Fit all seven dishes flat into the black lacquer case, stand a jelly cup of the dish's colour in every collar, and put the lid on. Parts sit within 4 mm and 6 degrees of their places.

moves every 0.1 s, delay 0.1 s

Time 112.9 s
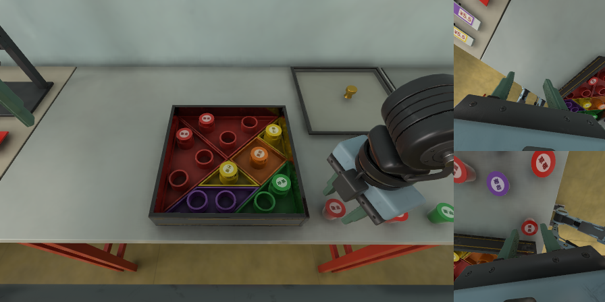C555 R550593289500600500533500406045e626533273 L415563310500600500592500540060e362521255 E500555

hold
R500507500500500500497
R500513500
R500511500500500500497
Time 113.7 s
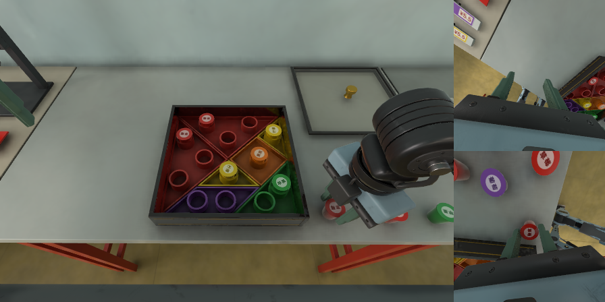C555 R550597289500600500533500406037e626535274 L415563310500600500592500540060e362521255 E500555

hold
R500500500500500500497
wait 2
R500499500
R500492500
R499482501
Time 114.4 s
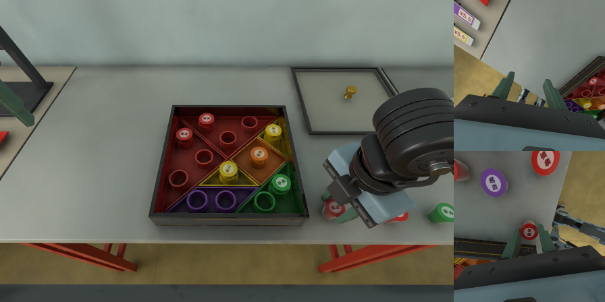C555 R550596289500600500533500406034e626535274 L415563310500600500592500540060e362521255 E500555

R493470506e495482504 Le500500500
R486464512e487479511
R475469522500500500500e476481521
R465479530e467485528
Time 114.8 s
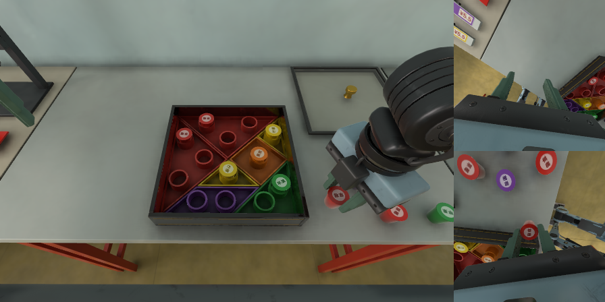C555 R546584293500600501533500406034e620527279 L415563310500600500592500540060e362521255 E500555

R460489534
R459494535
R459498535
R459502535
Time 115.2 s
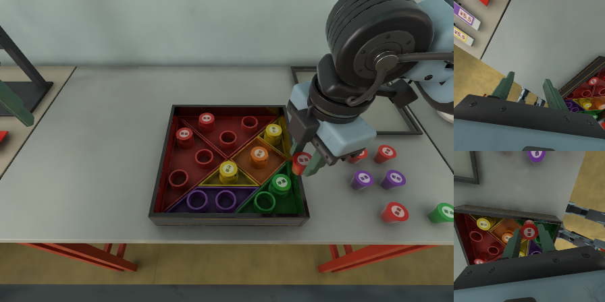C555 R529578307500600500533500406034e602524291 L415563310500600500592500540060e362521255 E500555

R459505535
R459506535
R461508534e458502513
R465510530
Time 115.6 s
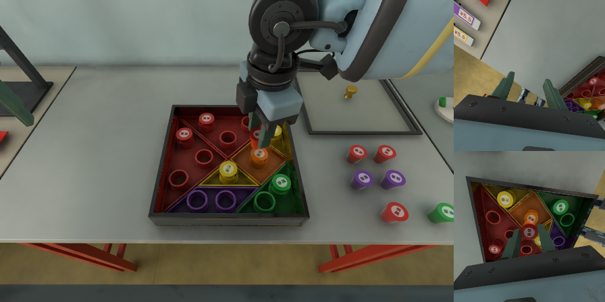C555 R512580323500600500533500406034e583526299 L415563310500600500592500540060e362520255 E500555

R474511523
R484511515
R493508508
R498507502
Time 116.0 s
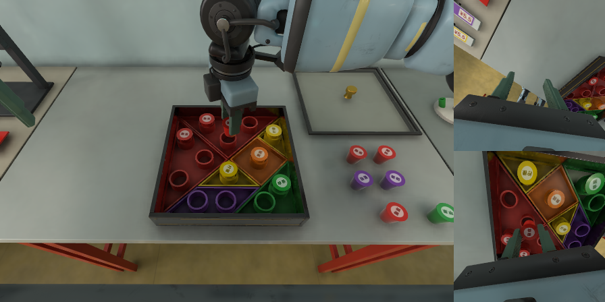C555 R502584331500600500533500406034e573528302 L415563310500600500592500540060e362521255 E500555

R500505500
R500503500
hold
hold
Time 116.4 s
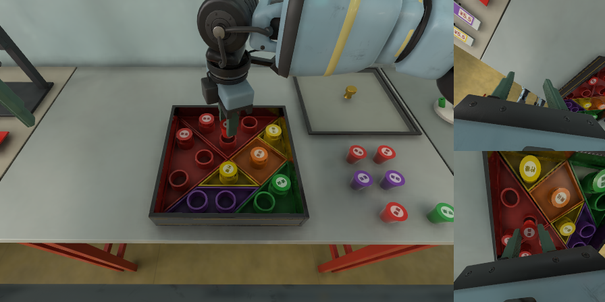C555 R502586332500600501533501406034e573529302 L415563310500600500592500540060e362521255 E500555

hold
R500505500
R500510500
R500514500
R500516500
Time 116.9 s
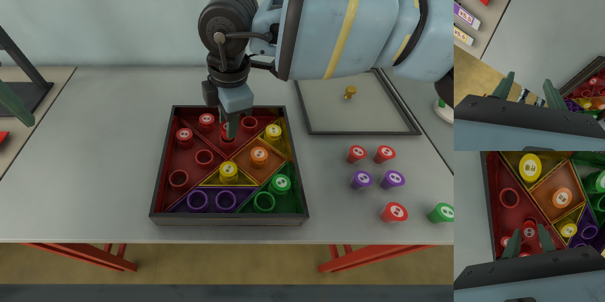C555 R502588332500600501533501406034e573530302 L415563310500600500592500540060e362521255 E500555

R500514499
R500509499
hold
R500501500
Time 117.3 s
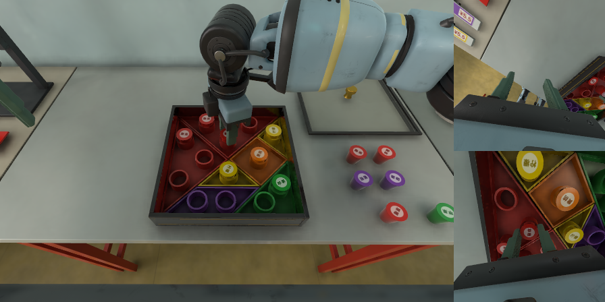C555 R502594331500600501533501406034e573533302 L415563310500600500592500540060e362521255 E500555

hold
hold
R500500500500500500507
hold
hold
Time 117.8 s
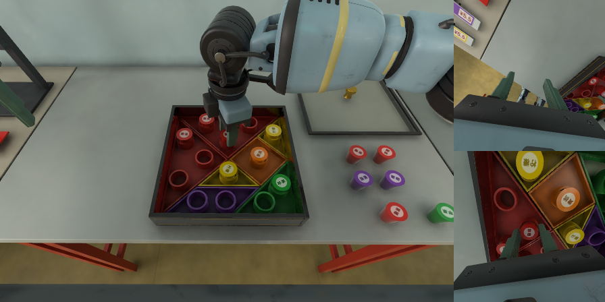C555 R502594331500600501533501406041e573533302 L415563310500600500592500540060e362521255 E500555

hold
R500496500
R501488500
R510482499500498500500
R526481497500496500500
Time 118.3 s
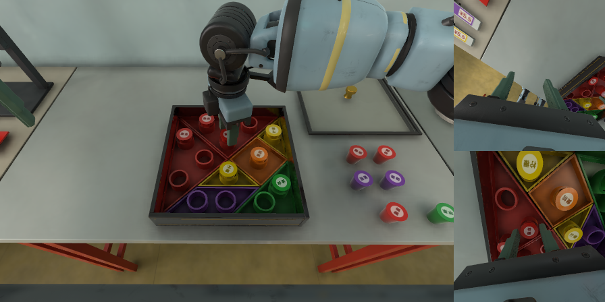C555 R502591331500600501533501406041e575531302 L415563310500600500592500540060e362521255 E500555

R541485494500494500500
R550491493500493500500
R554496492500493500503
R554499492500492500500e549498480
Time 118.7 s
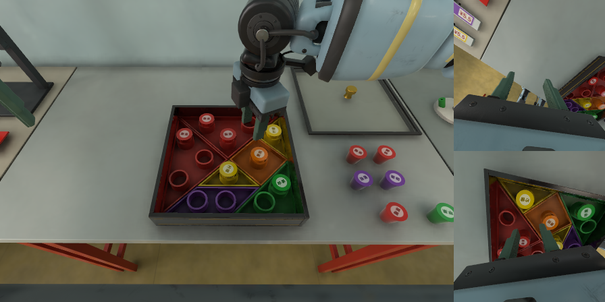C555 R520585329500600501542501409041e594530296 L415563310500600500592500540060e362521255 E500555

R554501492500492500500e547500477
R554503492500492500500e544503475
R554504492499493499500e541504473
R554505492499493499500e538504471
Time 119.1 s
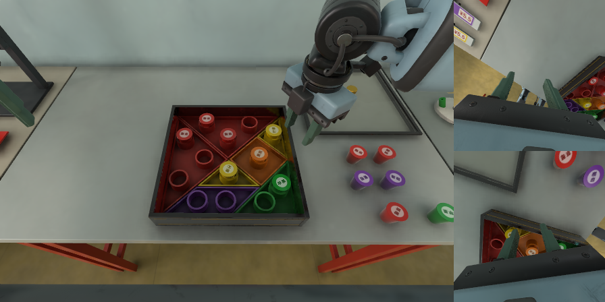C555 R544586325499600501552501415044e614530285 L415563310500600500592500540060e362520255 E500555

R552506492500493500500e537505468
R550508492500493500500e534506467
R542508494500494500500
R530508496500496499500
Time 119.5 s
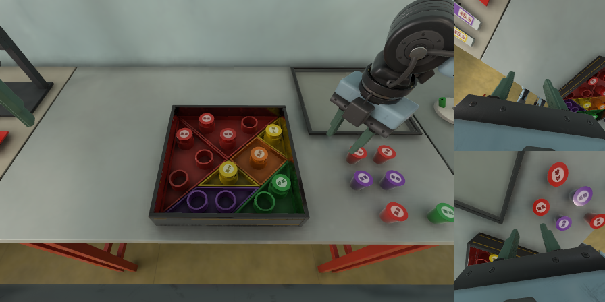C555 R566589321499600501561501421044e628533271 L415563310500600500592500540060e362521255 E500555

R517508498499497499500
R507507499
R501506500500500500500
R500504500
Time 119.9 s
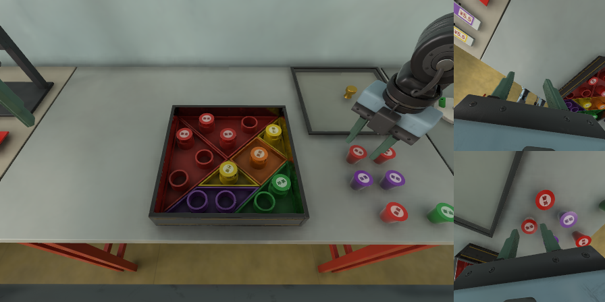C555 R572592320499600500564501423044e630534268 L415563310500600500592500540060e362521255 E500555

hold
hold
hold
R500508500500500500497
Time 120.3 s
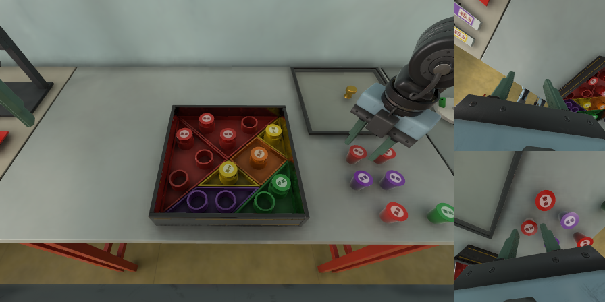C555 R572593320499600501564501423044e630534268 L415563310500600500592500540060e362521255 E500555

R501514500
R501511500500500500497
hold
R500500500500500500497
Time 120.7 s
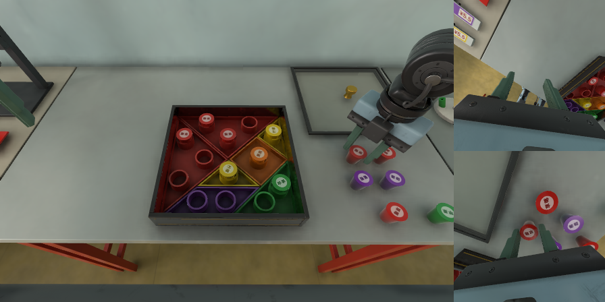C555 R572597320499600501564501423039e630536268 L415563310500600500592500540060e362521255 E500555

hold
R500500500500500500497
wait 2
R499498501
R496492502
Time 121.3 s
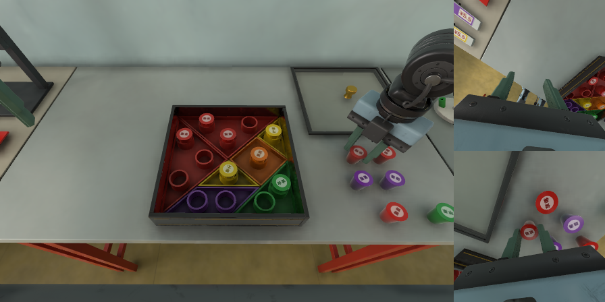C555 R572597320499600500564501423034e630536268 L415563310500600500592500540060e362521255 E500555

R490484504500499500500
R476478509500496500500
R462475515500493500500e473485529
R453476518500492500500
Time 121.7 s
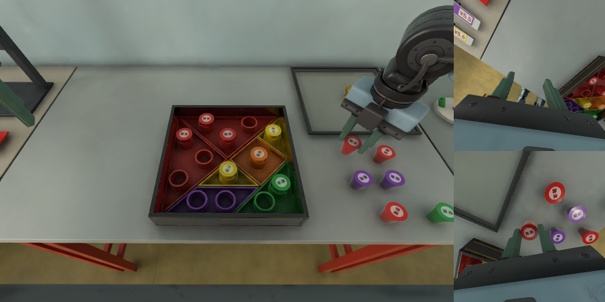C555 R565589323499600501567501425034e627534272 L415563310500600500592500540060e362521255 E500555

R451480519500491500500
R450484519500491500500
R449486520501491500500
R448490520500491500500
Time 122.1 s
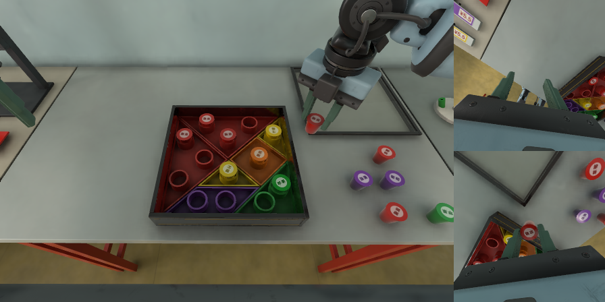C555 R541580333500600500577500436034e606528290 L415563310500600500592500540060e362521255 E500555

R448494520500491500500e450494524
R449500519501491500500
R453505518501492500500
R467513512500495500500
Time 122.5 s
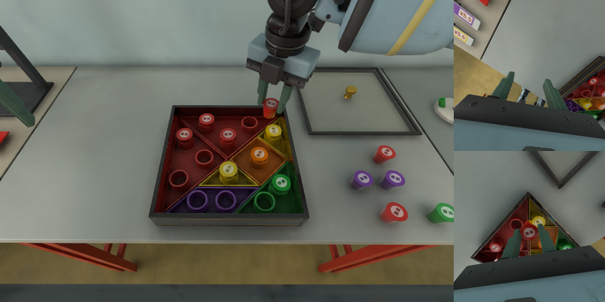C555 R520580341500600500585500447034e585528299 L415563310500600500592500540060e362521255 E500555

R482516507501497501500
R494515503
R499510501
R500505500500500500500
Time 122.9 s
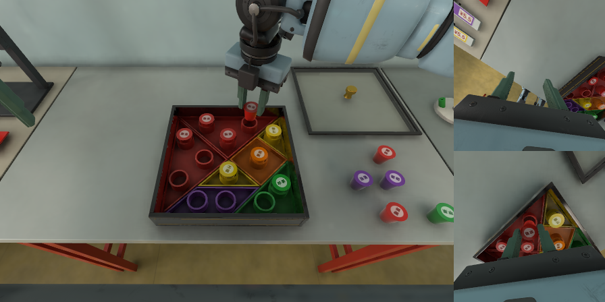C555 R515585343500600501586501449034e580531301 L415563310500600500592500540060e362521255 E500555

R500503500
hold
hold
hold
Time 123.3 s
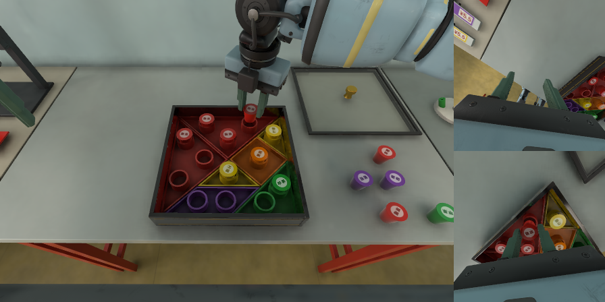C555 R515586343500600501586501449034e580531301 L415563310500600500592500540060e362521255 E500555

R500504499
R500509499
R501515499
R500516500
R500513500
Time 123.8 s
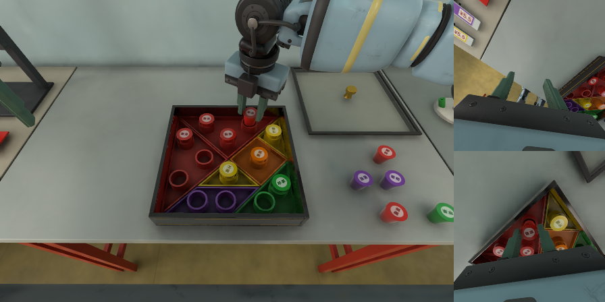C555 R515591343500600501586500449034e580534301 L415563310500600500592500540060e362521255 E500555

R500508500
R500504500
hold
hold
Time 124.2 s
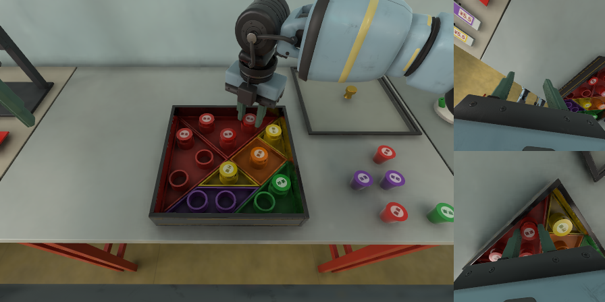C555 R515594343500600501586501449034e580535301 L415563310500600500592500540060e362521255 E500555

hold
R500500500500500500507
hold
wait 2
R500496500
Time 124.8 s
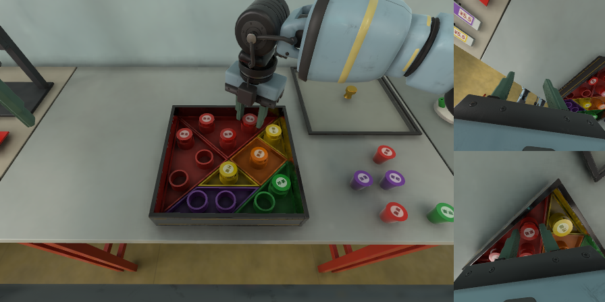C555 R515594343500600501586501449041e580535301 L415563310500600500592500540060e362521255 E500555

R500488500
R505482497
R514481490
R526486482
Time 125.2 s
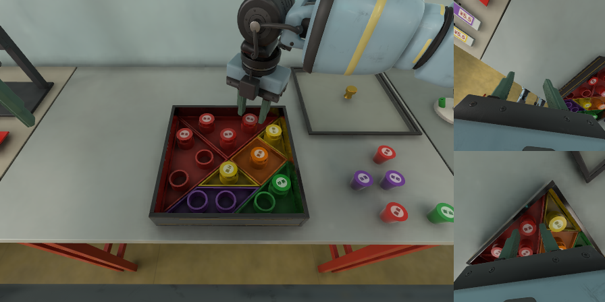C555 R517588341500600501586501449041e584532300 L415563310500600500592500540060e362521255 E500555

R537493475e542492486
R543498470499500500503
R545500469
R544501469
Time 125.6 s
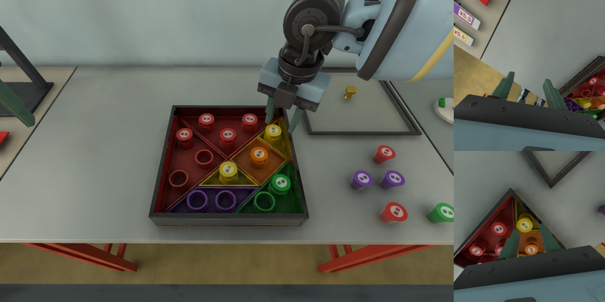C555 R532586331500600501586501449041e598530295 L415563310500600500592500540060e362521255 E500555

R544503469
R544504469
R545505469e542501464
R543505470
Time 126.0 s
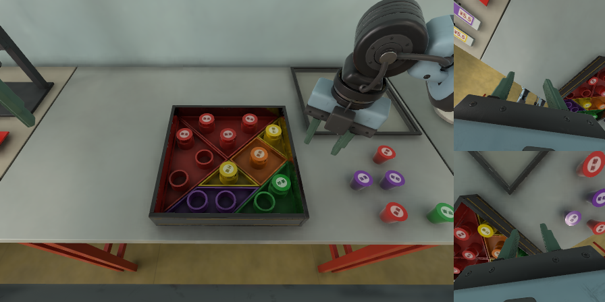C555 R554588315499600501586501449044e622531278 L415563310500600500592500540060e362521255 E500555

R540506472
R533507477
R524508483
R514507490
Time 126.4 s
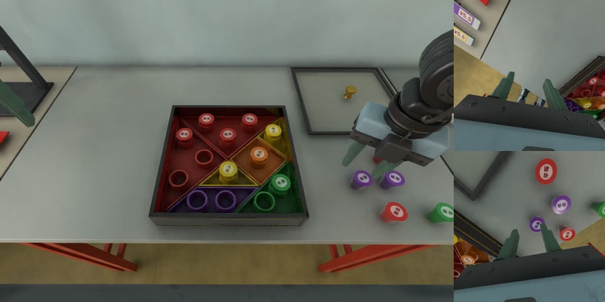C555 R568591305499600500586501449044e633534263 L415563310500600500592500540060e362521255 E500555

R505507497
R501505500
R500504500
R500502500
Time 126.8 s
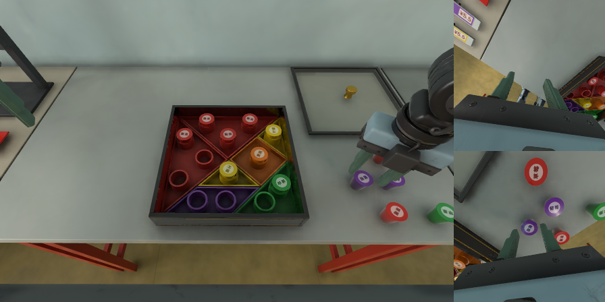C555 R569593304499600500586500449044e634535262 L415563310500600500592500540060e362521255 E500555

hold
hold
R500507500500500500497
R500513500
R500511500500500500497
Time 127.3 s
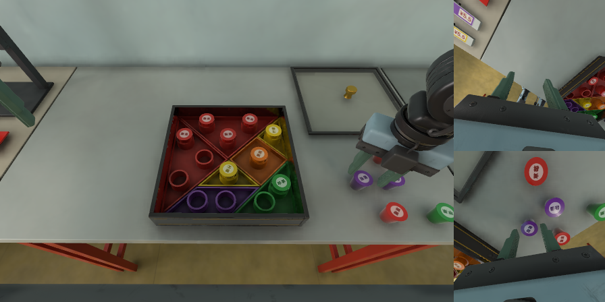C555 R569595304499600500586500449041e634536262 L415563310500600500592500540060e362521255 E500555

hold
R500500500500500500497
hold
R500500500500500500497
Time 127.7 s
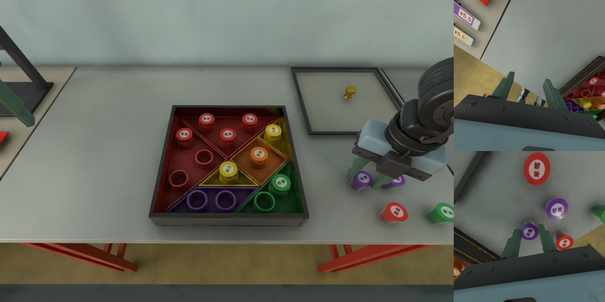C555 R569597304499600500586500449036e634537262 L415563310500600500592500540060e362521255 E500555

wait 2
R499499500500500500497
R498492500
R494484499
R480476497e490486514
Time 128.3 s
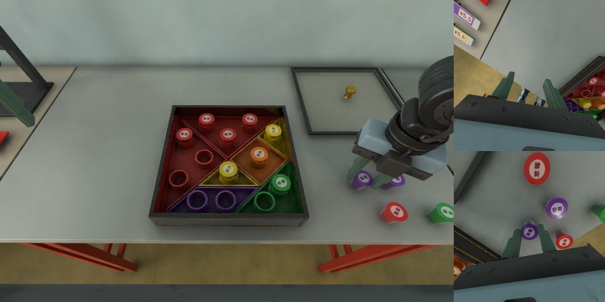C555 R568595304499600500586500449034e634536263 L415563310500600500592500540060e362521255 E500555

R466471495
R455474493
R450481492
R448487492e462486536
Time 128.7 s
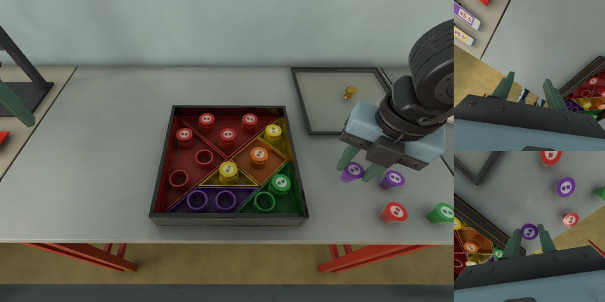C555 R553584302500600500586500449034e623529276 L415563310500600500592500540060e362521255 E500555

R448490492e458485534
R446493491
R446496491
R446499491
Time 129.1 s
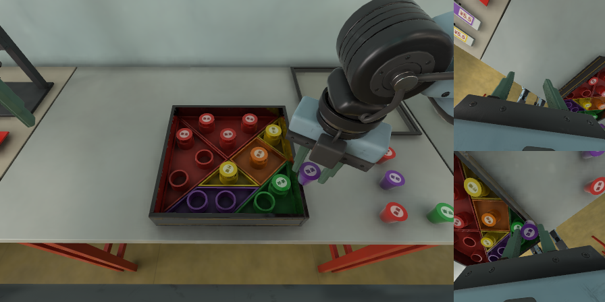C555 R530580298500600500586500449034e604524290 L415563310500600500592500540060e362521255 E500555

R447501492e450494522
R450505492
R455508492
R466510494
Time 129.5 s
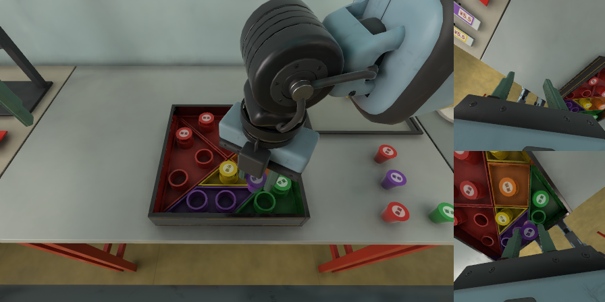C555 R508580295501600500586500449034e583522299 L415562309500600500592500540060e362520255 E500555

R480512497
R491510499
R497507500
R500505500
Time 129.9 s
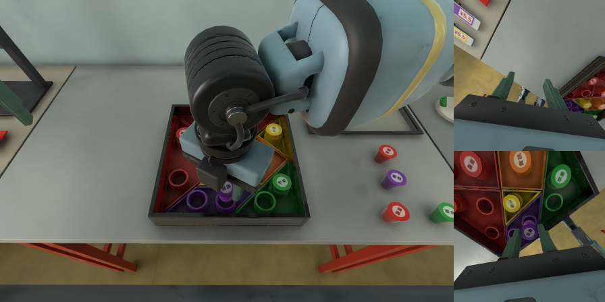C555 R500585294500600500586500449034e577525300 L415562309500600500592500540060e362520255 E500555

hold
R501501500
hold
hold
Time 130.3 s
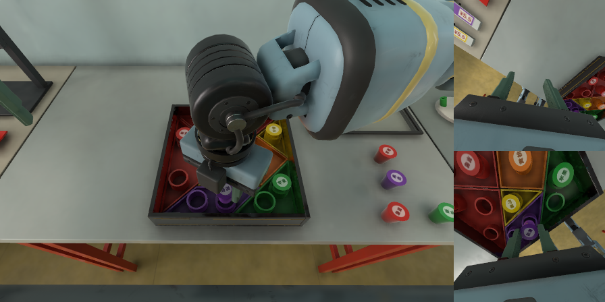C555 R500586294500600500586500449034e577525300 L415562309500600500592500540060e362520255 E500555

R500504500
R500509500
R500514500
R500516499
R500514499
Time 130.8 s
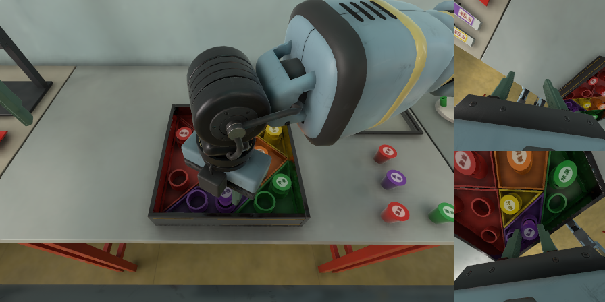C555 R500589294500600500586500449034e577527301 L415562309500600500592500540060e362520255 E500555

R500509500
R500504500
hold
hold
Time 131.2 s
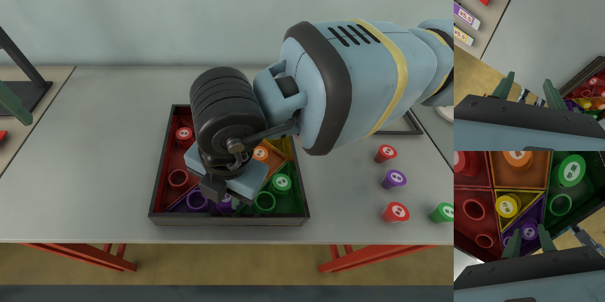C555 R500594293500600500586500449034e577530301 L415562309500600500592500540060e362520255 E500555

R500500500500500500507
hold
hold
hold
